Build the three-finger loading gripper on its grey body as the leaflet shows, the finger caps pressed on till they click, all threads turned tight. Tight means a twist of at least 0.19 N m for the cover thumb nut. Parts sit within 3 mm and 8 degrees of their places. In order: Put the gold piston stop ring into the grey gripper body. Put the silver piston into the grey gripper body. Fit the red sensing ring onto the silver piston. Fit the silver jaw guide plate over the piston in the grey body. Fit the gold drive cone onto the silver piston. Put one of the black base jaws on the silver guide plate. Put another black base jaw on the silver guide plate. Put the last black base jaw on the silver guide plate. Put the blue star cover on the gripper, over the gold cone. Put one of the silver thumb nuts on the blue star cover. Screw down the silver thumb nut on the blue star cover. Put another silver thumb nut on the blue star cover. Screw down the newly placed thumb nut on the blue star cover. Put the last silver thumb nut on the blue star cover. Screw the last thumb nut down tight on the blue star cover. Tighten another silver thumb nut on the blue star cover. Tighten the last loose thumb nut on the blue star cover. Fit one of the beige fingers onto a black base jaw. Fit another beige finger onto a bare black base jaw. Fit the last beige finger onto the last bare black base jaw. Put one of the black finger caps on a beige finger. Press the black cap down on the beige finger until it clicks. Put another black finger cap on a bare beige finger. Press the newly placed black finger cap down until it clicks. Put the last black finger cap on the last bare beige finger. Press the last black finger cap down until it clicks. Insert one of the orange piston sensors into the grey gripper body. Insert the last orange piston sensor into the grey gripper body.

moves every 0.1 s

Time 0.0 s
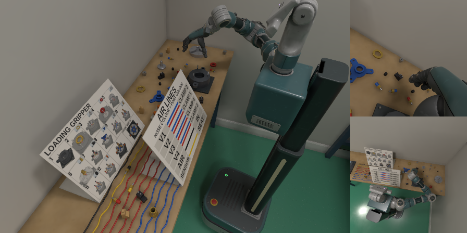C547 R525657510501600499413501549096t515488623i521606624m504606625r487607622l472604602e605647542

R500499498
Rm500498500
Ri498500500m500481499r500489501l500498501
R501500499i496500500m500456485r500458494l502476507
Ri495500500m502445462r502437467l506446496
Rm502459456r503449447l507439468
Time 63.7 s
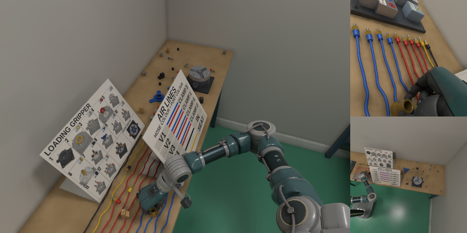C547 R480715335500600500410500457008t515530624i515563625m506544570r490540562l479540556e576663380

Rm500500497r500500497l500500498
R500495499
R500489499m500500497r500501497l500501498
R503478498
R508466497m500500497l500501498
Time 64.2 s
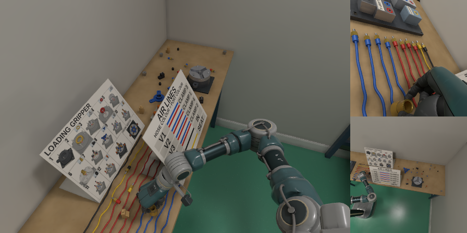C547 R480708335500600500410500457008t515530624i515563625m506544565r490541558l479541552e576661380

R514454497m500501498r500501498
R520446496
R523443496
R524445496m500501499r499501499l500501499
R521454496
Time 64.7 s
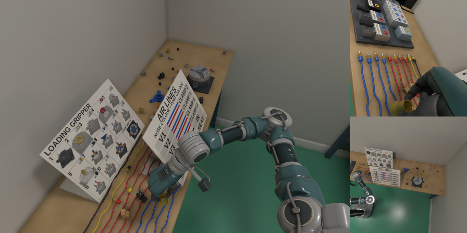C547 R491680334499600500410500457008t515530624i515563625m506545563r490542556l478542551e583649382

R516465496
R510478497
R504490498
hold
hold
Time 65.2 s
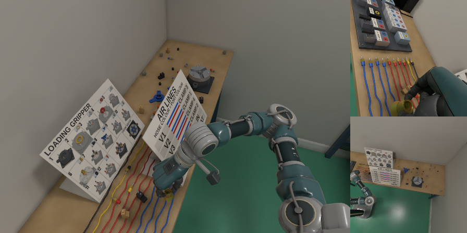C547 R495672333500600500410500457009t515530624i515563625m506545562r490543555l478542550e585646382

hold
R501499498 B501499499
B502495498
B504491496
B506486493
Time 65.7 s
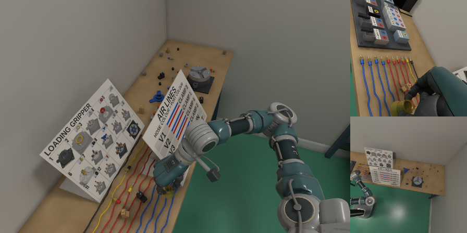C547 R495672335500600500409500458009t515530624i515563625m506545562r490543555l478542550e586646384

B508481490
B509476489
B511472487
B513468485
B514464482
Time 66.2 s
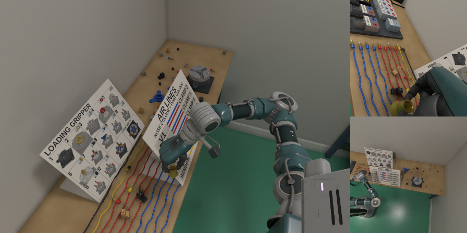C547 R499672356500600500407500462009t515530624i515563625m506545562r490543555l478542550e591646398

B515461481
B517458480
B518455478
B518452477
B519450476
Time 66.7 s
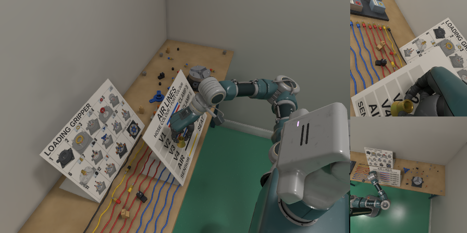C547 R506672384500600500405500469009t515530624i515563625m506545562r490543555l478542550e602646421

B520449475
B521448474
B521447474
B521446474
B521447475
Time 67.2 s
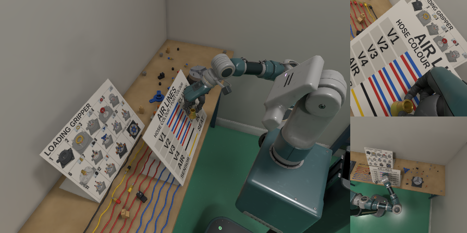C547 R520672425500600500402500480009t515530624i515563625m506545562r490543555l478542550e618646449

B520448475
B520448475
B520450475
B519452476
B518454478
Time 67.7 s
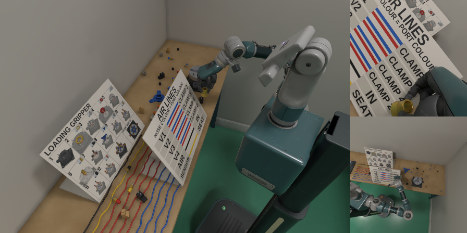C547 R536672459500600500401500489009t515530624i515563625m506545562r490543555l478542550e635646474

B517457480
B516460481
B514463482
B513467484
B511472486
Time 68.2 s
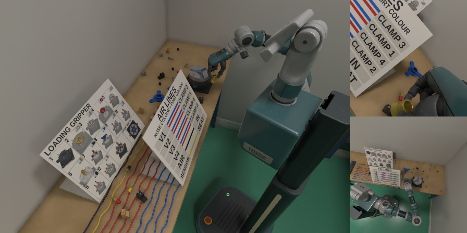C547 R549672483500600500400500495009t515530624i515563625m506545562r490543555l478542550e650646492

B510476488
B508480490
B506484492
B504489495
B503494497
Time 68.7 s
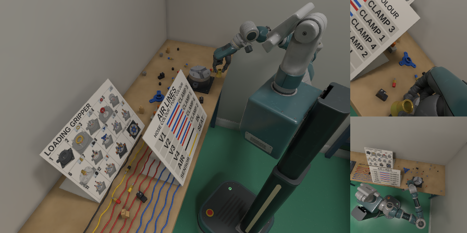C547 R556672492500600500400500498009t515530624i515563625m506545562r490543555l478542550e658646500

hold
hold
hold
hold
hold
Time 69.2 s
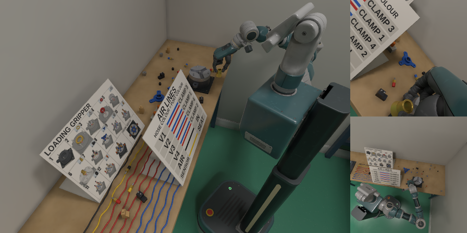C547 R556672493500600500400500499009t515530624i515563625m506545562r490543555l478542550e658646500

R500501509500499500500
R497504520500497500500
R488509531500493500500
R479513539500490500500
R473515545500489500500
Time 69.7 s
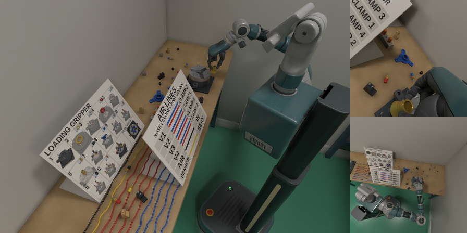C547 R549677508500600499401500487009t515530624i515563625m506545562r490543555l478542550e652651503

R471516546501488500500
R473518544501488500500
R476520539501489500500
R483520528501492500500
R489517517501495500500
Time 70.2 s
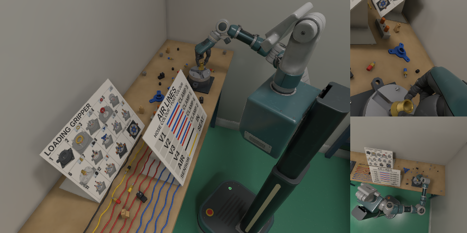C547 R537688529500600499405500468009t515530624i515563625m506545562r490543555l478542550e631661508

R496510507t500513496
hold
hold
hold
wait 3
R499499498
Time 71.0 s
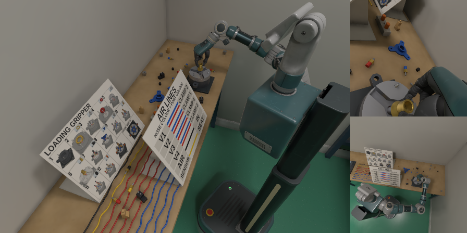C547 R536690530500600500405500468009t514530624i515563625m506545562r490543555l478542550e630662508

hold
hold
hold
R501499497501500501500
R501500495502500503500
R501502495
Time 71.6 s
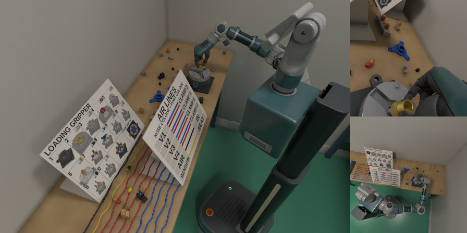C547 R536690529498600501405499468009t514530624i515563625m506545562r490543555l478542550e631662508

R500504497
R499505498500500501500
R499505498
R501504498
R501504499
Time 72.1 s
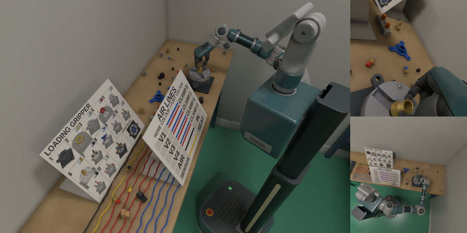C547 R536693529497600501405497468009t514530624i515563625m506545562r490543555l478542550e632663507

R500505499
R499505498
R500505498t502513496
R500504499
R500504499
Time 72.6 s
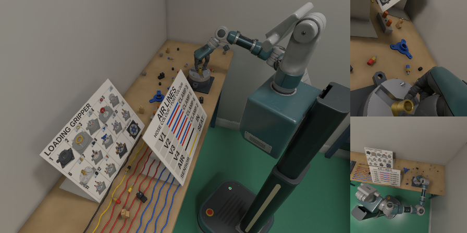C547 R536696529497600501405497468009t514530624i515563625m506545562r490543555l478542550e632664507

R500505498
R500504498
Re501499500
hold
hold
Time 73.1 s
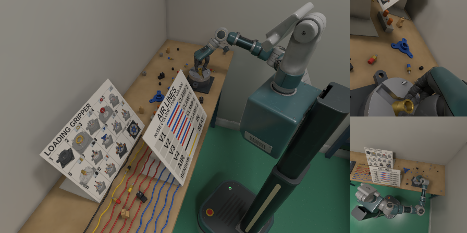C547 R536697529497600501405497468009t515530624i515563625m506545562r490543555l478542550e633664507

R500501499t502511497i502489497
Rt501504499i501496499
R500500498t500499500i500501500
Rt500499500
Rt500498500i500502500
Rt500498500i500502500
R500499499t500495500i500505500m500500501r500500501l500500501
Rm500499505r500499504l500498504
Rm500498507r501497505l501497504
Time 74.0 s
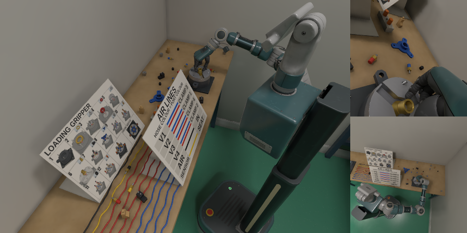C547 R536698529497600501405497468017t515525624i515569625m506545564r490542557l478542552e633665507

Rt500498500m500498507r500498506l501499503
Rm500500506l501498503
Rm500500502l501498503
Rm500500502r500500502l501499503
R500498498m500500502r500500502
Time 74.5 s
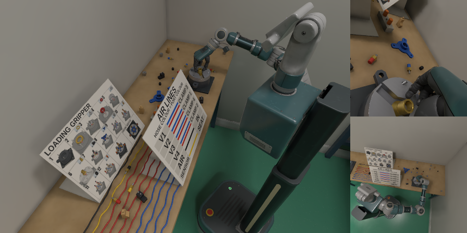C547 R536698529497600501405497468019t514523624i515570625m507543572r490540564l479538558e633665507

R500496498r500500502
R500490499r500500502l500500501
R500485497i500501500l500500501
R500484484500504500500
R500489469500509499500
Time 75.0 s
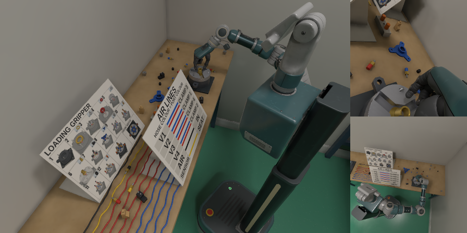C547 R536692527497600501405497470019t514523624i516571625m507544574r490540566l479539559e634663507

R500499454500513499500m500500501
R499510444499516499500
R499517442499516499500
R499520446499515499500
R499522459499511500500
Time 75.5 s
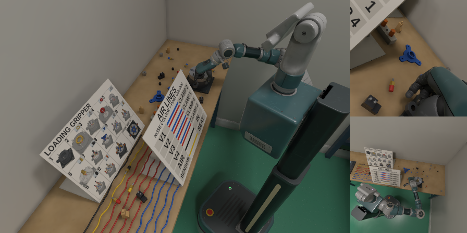C547 R536698499500600501400500497019t514523624i516571625m507543574r490540566l479539559e641664504

R499520473499507500500
R500513487499504500500
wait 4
R500500498
R500500499
hold
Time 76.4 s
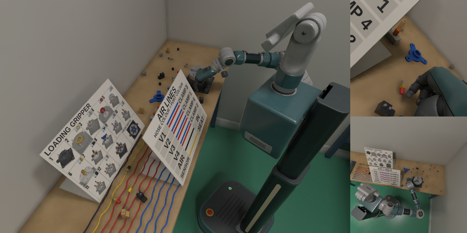C547 R536704493499600500400499504019t514523624i516571625m507543574r490540566l479539559e641667503

R500500499
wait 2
R501508490501500499500e502500500
R502517482
R501522486
R501522494t500502500i499498500
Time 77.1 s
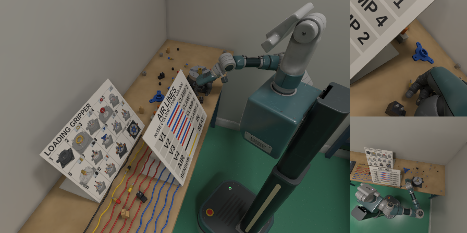C547 R536710488500600501400500504019t514523624i516571625m507543574r490540566l479539559e641669502

R500516499t500504500i499495500
R500509499
R500505499t500504500i500495500
Rt500503500i500494500
Rt500503500
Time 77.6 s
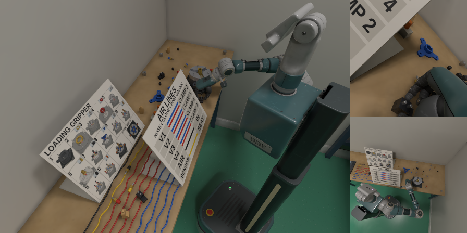C547 R537715488500600501400500504011t515528624i515565626m507543574r490540566l479539559e642671502

R500500498t500503500i501494500
Rt500504500i500499500
Rt500504500
Rt501503499i501494498m500500499
Rt501506498i502489497m500500497r500501498l500501499
R500496499t501510497i502486496r500500497l501500497
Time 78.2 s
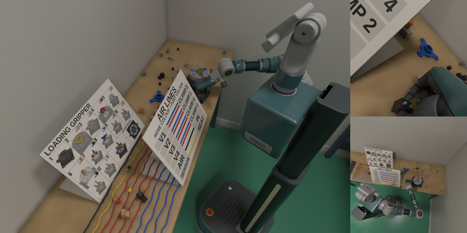C547 R537715488500600501400500504007t515530624i516561625m507544573r490540565l479539559e642671502

R500489499m500500497l501501497
R500478500t501512497m500500497r500500497
R500466501500500499500m500500497r500500497l501500498
R499455507500498498500i502490497m500500497l500500498
R499448517500496496500m500500497r500500497l500500498
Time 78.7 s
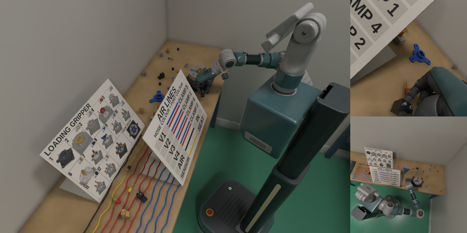C547 R537702490502600501400501503007t515530624i516560625m507544569r490540561l479539555e640666504

R499453529500494494500
R499467540500491492500m500500497r500501497l500501498
R499482546501490491500
R499493546502490490500t502511497i501489496m500500497l500501498
R499504536502492492500r500501498
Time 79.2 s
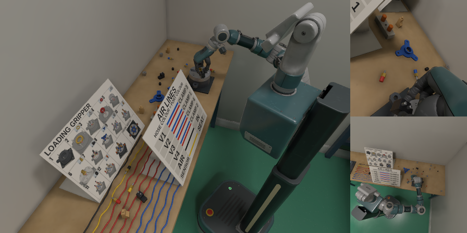C547 R537687512516599503402516487007t515530624i516560626m507544565r490541558l479541552e630660509

R499513522501495495500
R500514510m500501499r499501499l500501499
R501507502501499499500
hold
R500499499
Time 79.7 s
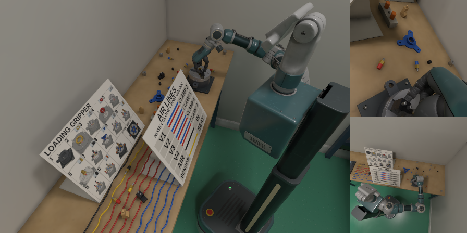C547 R537692518520598505404521482007t515530624i516560625m507545563r490542556l478542551e627661509

hold
R499500499501500500500
R499502499503498500500
R499504499503497500500
R499504499
